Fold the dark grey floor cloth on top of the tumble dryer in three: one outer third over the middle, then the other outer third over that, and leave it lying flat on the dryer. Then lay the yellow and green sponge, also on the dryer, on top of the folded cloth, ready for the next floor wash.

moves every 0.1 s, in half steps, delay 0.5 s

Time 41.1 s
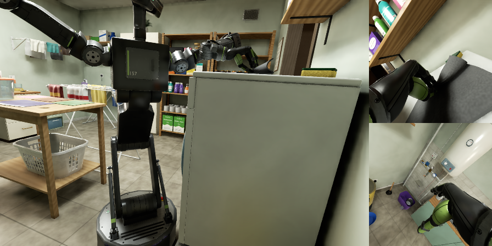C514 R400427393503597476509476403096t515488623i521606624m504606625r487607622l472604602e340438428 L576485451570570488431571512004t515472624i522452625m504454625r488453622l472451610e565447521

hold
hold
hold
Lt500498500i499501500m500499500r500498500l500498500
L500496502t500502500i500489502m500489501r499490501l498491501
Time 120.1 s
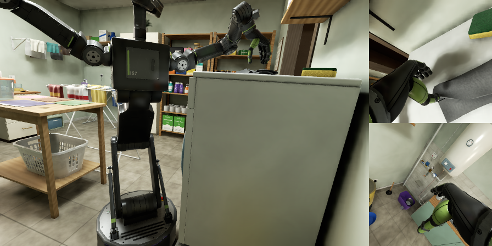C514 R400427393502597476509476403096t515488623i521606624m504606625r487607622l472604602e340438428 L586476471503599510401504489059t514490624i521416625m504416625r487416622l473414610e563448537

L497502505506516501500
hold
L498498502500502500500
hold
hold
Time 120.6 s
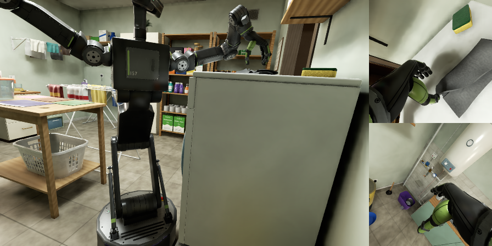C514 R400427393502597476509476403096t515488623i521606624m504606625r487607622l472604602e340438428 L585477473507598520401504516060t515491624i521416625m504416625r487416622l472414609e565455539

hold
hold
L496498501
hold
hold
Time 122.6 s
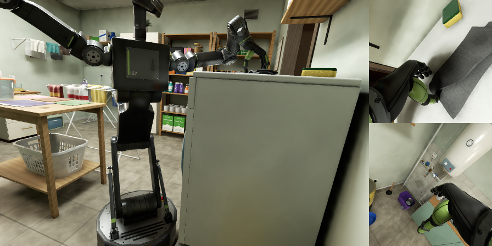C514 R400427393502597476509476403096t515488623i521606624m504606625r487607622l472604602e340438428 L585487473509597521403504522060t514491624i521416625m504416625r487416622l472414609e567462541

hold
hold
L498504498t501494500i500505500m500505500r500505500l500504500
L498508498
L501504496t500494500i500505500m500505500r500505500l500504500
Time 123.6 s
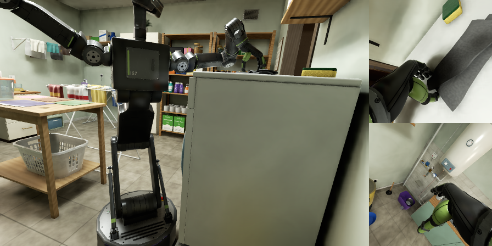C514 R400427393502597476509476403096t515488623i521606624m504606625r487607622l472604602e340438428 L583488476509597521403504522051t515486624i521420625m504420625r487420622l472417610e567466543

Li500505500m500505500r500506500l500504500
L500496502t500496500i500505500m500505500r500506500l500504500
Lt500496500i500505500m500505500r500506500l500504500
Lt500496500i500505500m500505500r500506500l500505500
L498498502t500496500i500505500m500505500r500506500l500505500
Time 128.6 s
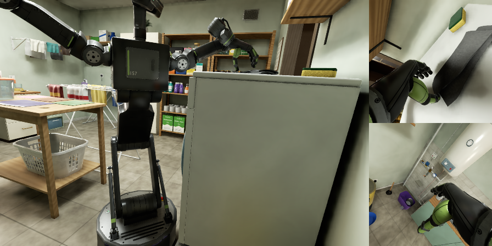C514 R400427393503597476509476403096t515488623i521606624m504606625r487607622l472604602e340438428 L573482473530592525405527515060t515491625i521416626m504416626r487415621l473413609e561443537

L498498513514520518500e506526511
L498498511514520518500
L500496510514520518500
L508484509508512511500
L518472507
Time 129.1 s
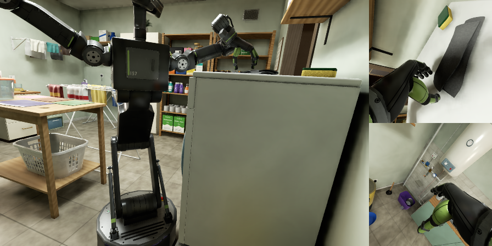C514 R400427393502597476509476403096t515488623i521606624m504606625r487607622l472604602e340438428 L573482476522592531406511532060t515491625i521416626m504416626r487415621l473413609e563449540

L533458500494498499500
L543448491485496497500e502502498
L545448472477496498500e505504487
L544456456473498499500e508506480
L535470452473500499500e508508480
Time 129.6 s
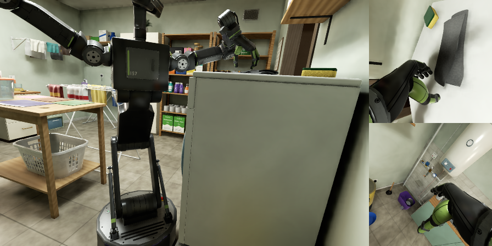C514 R400427393502597476509476403096t515488623i521606624m504606625r487607622l472604602e340438428 L574480478514591538412494546060t515491625i521416626m504416626r487415621l473413609e564454543

L522480457476502501500e507510486
L507490476484500499500
L499496494494500499500
hold
hold
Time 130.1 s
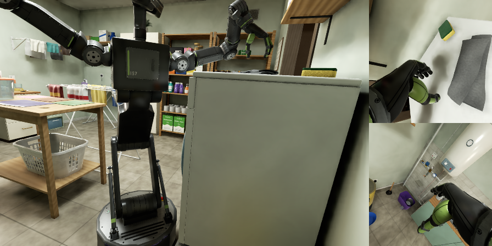C514 R400427393503597476509476403096t515488623i521606624m504606625r487607622l472604602e340438428 L586468471514597522410503544060t515491625i521416626m504416626r487415621l473413609e565454540

hold
L498498502
L498500502500496502500
L496502503500490510500
L493506506502482518500
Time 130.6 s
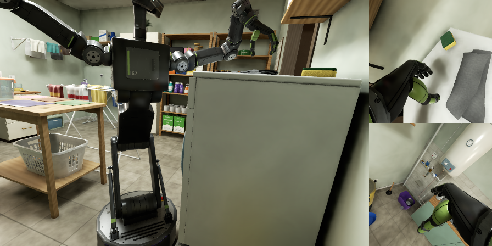C514 R400427393502597476509476403096t515488623i521606624m504606625r487607622l472604602e340438428 L587467465514598512411507545060t515491625i521416626m504416626r487415621l473413609e566456538

L491510506500476522500
L491514506501474524500
L493514507501474526500
L493512507501474526500
L491512508501474526500e497490495
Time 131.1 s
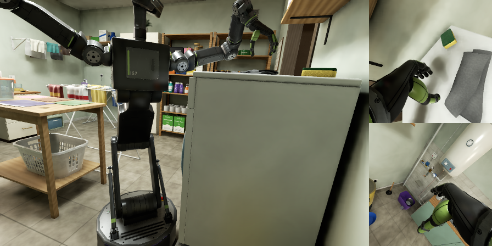C514 R400427393502597476509476403096t515488623i521606624m504606625r487607622l472604602e340438428 L587467466508599513408502540060t515491625i521416626m504416626r487415621l473413609e566455538

L489514508501474526500e494484499
L490512510499472525500e494484501
L491510508500476522500e496488501
L493508507502482518500e498492498
L493520504500490510500
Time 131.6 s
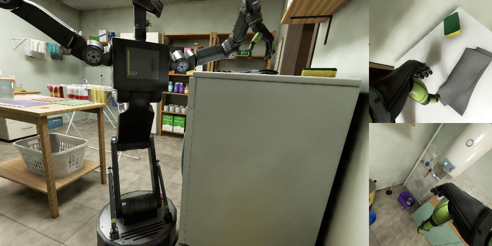C514 R400427393502597476509476403096t515488623i521606624m504606625r487607622l472604602e340438428 L584471467480597513404478516060t515491625i521416626m504416626r487415621l473413609e566453534

L488544500499496504500
L486552501
L486540501
L484524499
L477510498
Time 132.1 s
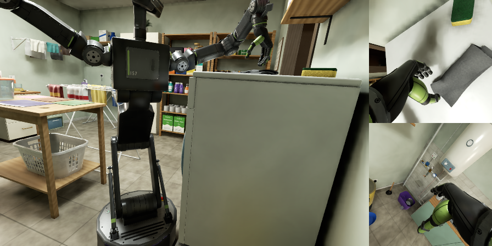C514 R400427393502597476509476403096t515488623i521606624m504606625r487607622l472604602e340438428 L581475469459591507409459495060t515491625i521416626m504416626r487415621l473413609e565450534

L475496497
L479488498
L484482499
L484482499
L479484498
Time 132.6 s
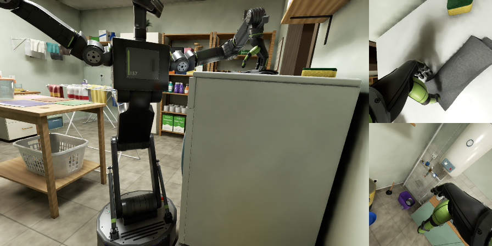C514 R400427393502597476509476403096t515488623i521606624m504606625r487607622l472604602e340438428 L578486468458591506409458495060t515491625i521416626m504416626r487415621l473413609e566456536

L477486498
L475490499
L473494497
L471498498
L471504496
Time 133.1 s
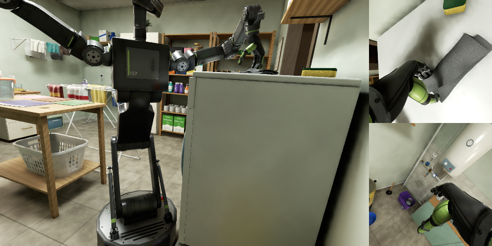C514 R400427393502597476509476403096t515488623i521606624m504606625r487607622l472604602e340438428 L573483468458590506409458495060t515491625i521416626m504416626r487415621l473413609e566454536

L477492496
L488464500e491472496
L496458503e487466498
L498476502
hold
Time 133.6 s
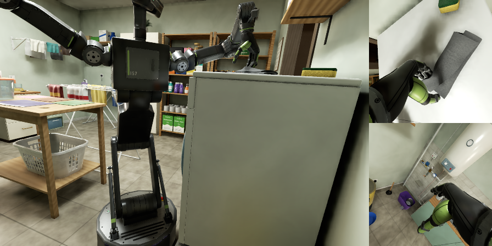C514 R400427393502597476509476403096t515488623i521606624m504606625r487607622l472604602e340438428 L566482467458591506409458495060t515491625i521416626m504416626r487415621l473413609e565452535

hold
hold
R498498502
hold
L498500502499496496500t500511500i500489500m500488500r500489500l500493498
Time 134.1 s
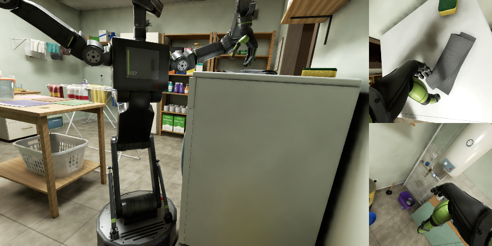C514 R400427393503597476509476403096t515488623i521606624m504606625r487607622l472604602e340438428 L564476466458590506409458495060t515491625i521416626m504416626r487415621l473413609e564447534

L496504503500492488500t500517500i500484501m500482500r500482500l500487496
L497506505498488482500
L499506504498486480500t500508499
L499506504496486482500i500497499l500497498
L496506503496486482500
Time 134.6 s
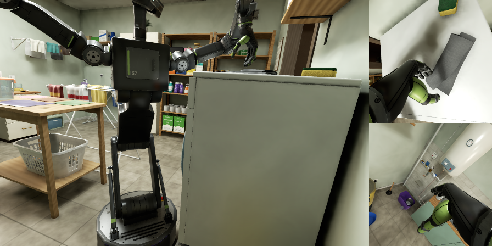C514 R400427393502597476509476403096t515488623i521606624m504606625r487607622l472604602e340438428 L564476466458591506409458495061t515491625i521415626m504416626r487414621l473413609e564447534

L496508503498486482500
L496508503498488482500e494488501
L499508504498488482500e492486502
L499506504498486480500e494488499
L496508503498486482500
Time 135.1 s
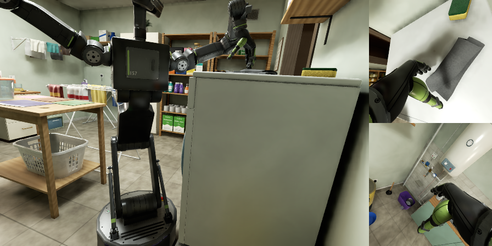C514 R400427393503597476509476403096t515488623i521606624m504606625r487607622l472604602e340438428 L564478466473596500405473484095t515509624i521399625m504398626r487397621l473400604e564447535

L496506503498486482500
L498512502497490486500
L498520502
L498522502
L500520502
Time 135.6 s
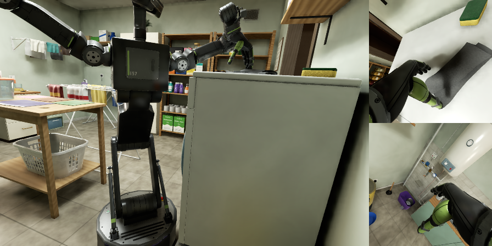C514 R400427393502597476509476403096t515488623i521606624m504606625r487607622l472604602e340438428 L565481467491600496404490472096t515509624i522398625m504398626r487397621l472399603e562445535

L500516502
L498510502
L498504502
hold
hold
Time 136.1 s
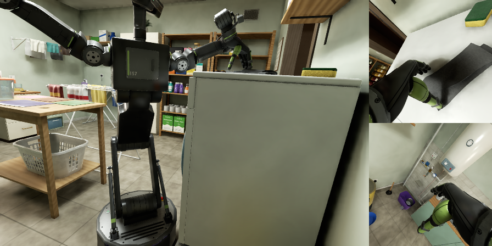C514 R400427393503597476509476403096t515488623i521606624m504606625r487607622l472604602e340438428 L565486467499600494406497467096t515509624i522398625m504398626r487397621l472399603e563445534

L498500500502500498500
L496500501501500496500
L496500501501500494500
L498500500
L498502500
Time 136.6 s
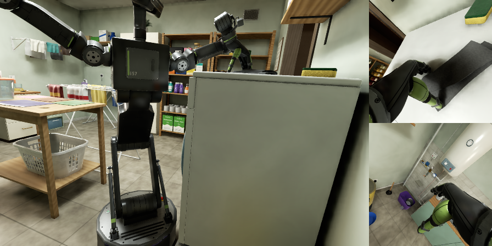C514 R400427393503597476509476403096t515488623i521606624m504606625r487607622l472604602e340438428 L565488467499600494406497467096t515509624i522398625m504398626r487397621l472399603e563447534

hold
L498502502
hold
hold
L494500499t500494501i499506501m500505500r500507500l500516506
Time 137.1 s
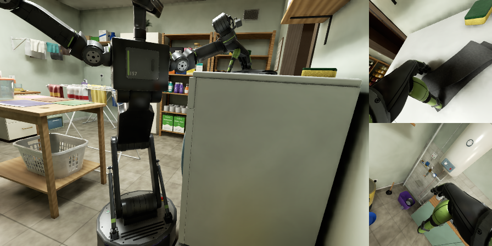C514 R400427393503597476509476403096t515488623i521606624m504606625r487607622l472604602e340438428 L565489467502600495406500467096t515509624i522398625m504398626r487397621l472399603e563446533

L491500498502500500500t500487500i499514500m500511499r500513500
L491500498504500497500m500511500r500513500l500513504
L492500500503500495500t500489500i500510500m500512500r500513500
L492498500501500494500t500489500m500505500r500505500
L494498499503500493500t500493500i500505500m500505500r500505500
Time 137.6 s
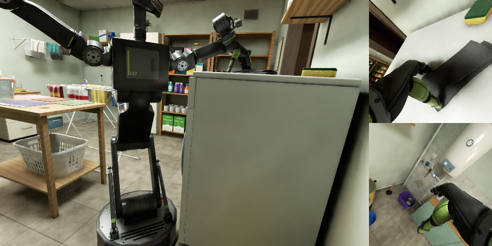C514 R400427393503597476509476403096t515488623i521606624m504606625r487607622l472604602e340438428 L565489467502600495406500467095t515509624i521398625m504398626r487397621l472399604e563446533

L494498499504500491500t500495500m500504500
L492498500504500489500t500495500m500502500r500505500l500502500
L490498500502500489500t501482499i500508500m500505500r500505500l500504500
L491498498502500491500t502472496i500514499m500508499l500504500e491478485
L491498498504500491500t501479497i500512499m500508499r500505500l500504500e489476486
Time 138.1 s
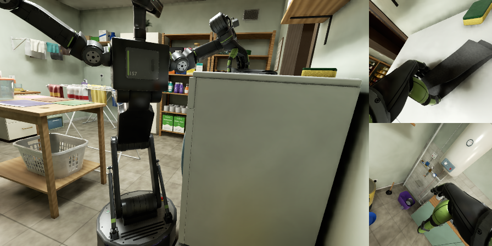C514 R400427393503597476509476403096t515488623i521606624m504606625r487607622l472604602e340438428 L562488466505600496406503467064t515493624i521415626m504414625r487415621l472415609e562444531

L492498500502500491500t500491498i500508499m500508499r500508500l500508500e491482485
L494498501t499501501m500506500r500510500l500509500
Lt499504501i500502500r500508500l500508500
Lt500504501m500503500r500506500l500505500
L498498502t500504501l500504500
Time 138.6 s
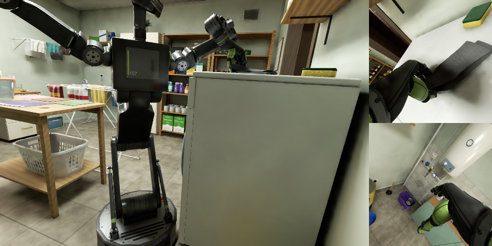C514 R400427393503597476509476403096t515488623i521606624m504606625r487607622l472604602e340438428 L561488465513599500406513467031t516471622i521427625m504422625r487421621l472420609e561439527

Lt500503501r500502500
Lt500503501i500499501m500500501
Lr500501500
Lm500501500r500501500l500501500
Li500501500r500502500
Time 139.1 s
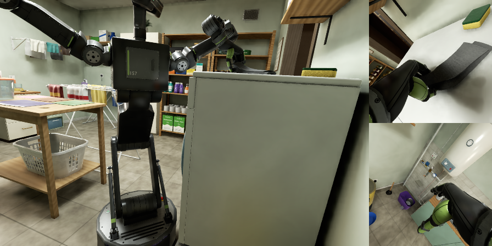C514 R400427393503597476509476403096t515488623i521606624m504606625r487607622l472604602e340438428 L560488465516599500407516467025t516471623i521431625m504430624r487433622l472431609e560437525

L498498500t499502501m500501500r500501500
L496498499t499508502i500494501m500493502r500493502l500494501
L491498498500500502500t499521502i501481501m500482502r500478502l499481500
L491498498498500502500t500528500i500474500m500476500r500471500l500474498
L494498499498500502500t500526498i500479498r500479499l499477496
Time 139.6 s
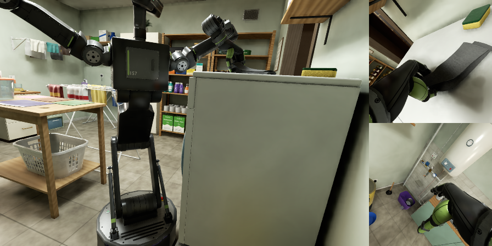C514 R400427393503597476509476403096t515488623i521606624m504606625r487607622l472604602e340438428 L560488465516599500407516467028t516474624i521430626m504430625r487435621l472433609e560437525

L494500501499500504500t501522497i500489499m500488499r500486498l501487496
L496502501t500515497m500494499l501494497
L496500501498500502500t500510498i500499500
L494498499498500502500t500505499
L494498499498500502500t500501500
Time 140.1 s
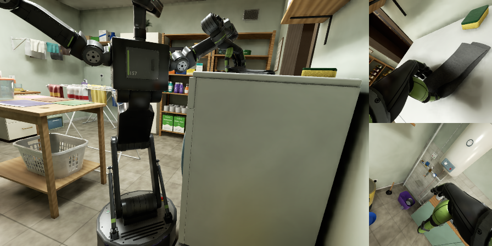C514 R400427393503597476509476403096t515488623i521606624m504606625r487607622l472604602e340438428 L558487464515599500407514467069t515494626i521408627m504410626r487411623l471410609e559436524

L494498501500500502500t500498500
L494498501500500502500t500496500
L496496501498500502500t500496500
L496496501498500502500t500495501
L494496501499500504500
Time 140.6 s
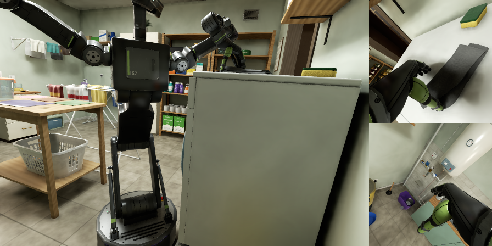C514 R400427393503597476509476403096t515488623i521606624m504606625r487607622l472604602e340438428 L557487464512599499406511467096t515513623i521402625m504402625r487402622l473404607e559436525

L494498501t500497501
L496498501498500502500
L494496499498500502500
L494496501499500504500
L496496501
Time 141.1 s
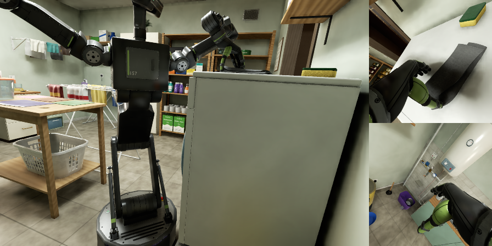C514 R400427393503597476509476403096t515488623i521606624m504606625r487607622l472604602e340438428 L556487463509600498406508467090t515507623i521402625m504402625r487402622l473404607e559436524

L500496502498500502500
hold
hold
hold
L498478502
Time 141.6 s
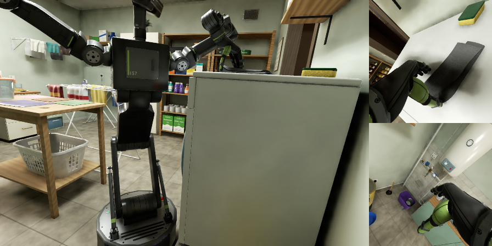C514 R400427393503597476509476403096t515488623i521606624m504606625r487607622l472604602e340438428 L554486463506600497406505467088t515505624i521402625m504402625r487402622l473404607e559436524

L502458502500504502500
L515450503502512508500e496498521
L529450502505522515500e500506529
L537458503508528519500
L542470504508530519500
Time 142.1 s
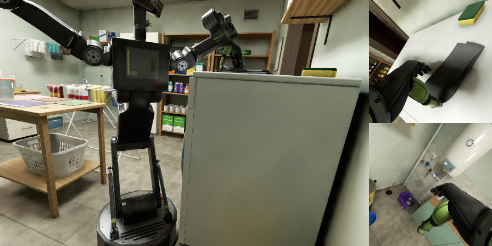C514 R400427393503597476509476403096t515488623i521606624m504606625r487607622l472604602e340438428 L554486463505600497406504467088t515505624i521402625m504402625r487402622l473404607e559436525

L541474502506530519500
L539476500506528519500
L529482502507524515500
L519488502504518509500
L508492500
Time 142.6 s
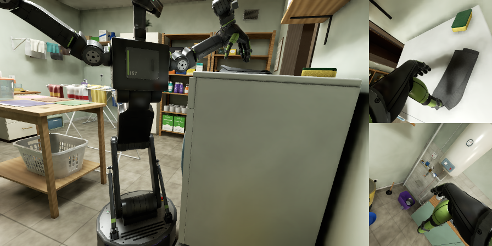C514 R400427393503597476509476403096t515488623i521606624m504606625r487607622l472604602e340438428 L559474463495600500402495481088t515505624i521402625m504402625r487402622l473404607e559437530

L502496502500502502500
hold
hold
L482500504502496487500t500493500i500506500m500506500r500506500l500506502
L464500505501492475500t500487500i500512500m500512500r500512500l500512503
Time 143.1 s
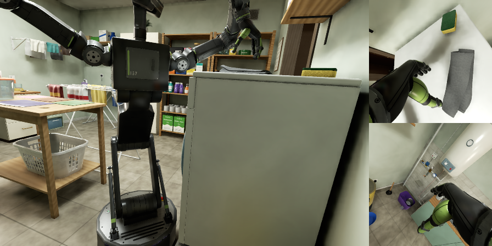C514 R400427393503597476509476403096t515488623i521606624m504606625r487607622l472604602e340438428 L568469463480598509402480504088t515505624i521402625m504402625r487402622l473404607e561441532

L448502504502488467500t500488500i500511500m500512500r500512500l499512502e480464492
L438504504502486461500t500488500i500511500m500512500r500512500l499501499e467442486
L434504505502486459500t500496500i500501500m500501500r500505500l499498498e454430477
L434504505502486459500t500486499i500506500m500503500r500504500l500500499e444426466
L440508506502486459500t500498500i500502500m500501500r500502500e436424454
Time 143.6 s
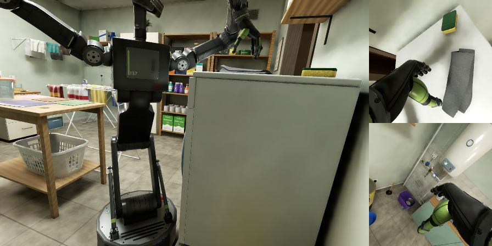C514 R400427393502597476509476403096t515488623i521606624m504606625r487607622l472604602e340438428 L567469464485598510401485503080t515501624i521406626m504405625r487405622l473410609e561441532

L444512507504486458500t501488499i500509500m500506500e429428441
L455518507504486460500t500503500i500502500m500503500e425438431
L467526507505486462500e427452423
L485530507504490469500
L501532506504494477500
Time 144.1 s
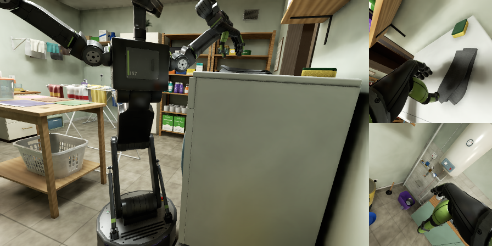C514 R400427393502597476509476403096t515488623i521606624m504606625r487607622l472604602e340438428 L553471465518598511402519491055t515487624i521416626m504416625r487418622l472416609e551425527

L507520505
L507506505500498498500
hold
hold
L505506503
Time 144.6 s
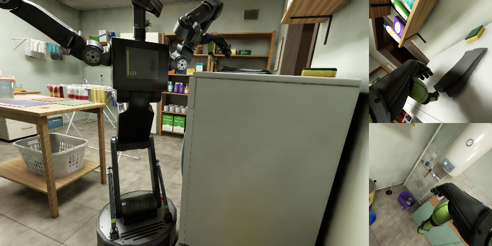C514 R399427393503597476509476403096t515488623i521606624m504606625r487607622l472604602e340438428 L544477466552583520419556482049t515485624i521421626m504420625r487420622l473418609e532411508

L511514506
L514518507498502502500
L514518507
L509510506
hold
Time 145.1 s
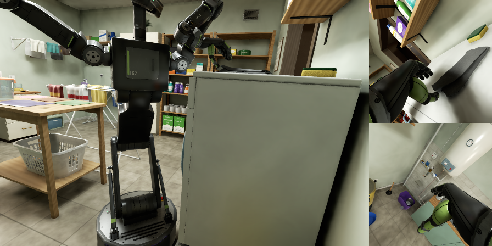C514 R400427393503597476509476403096t515488623i521606624m504606625r487607622l472604602e340438428 L545479467555581520421558481050t515485624i521421626m504420625r487420622l473418609e531411504

hold
hold
hold
hold
L505498503
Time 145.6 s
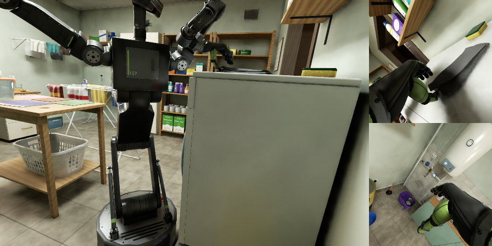C514 R400427393503597476509476403096t515488623i521606624m504606625r487607622l472604602e340438428 L548483468554582519420557481050t515485624i521421626m504420625r487420622l473418609e534413504

hold
hold
L501500504
hold
Lt500495500i500505500m500505500r500505500l500505500
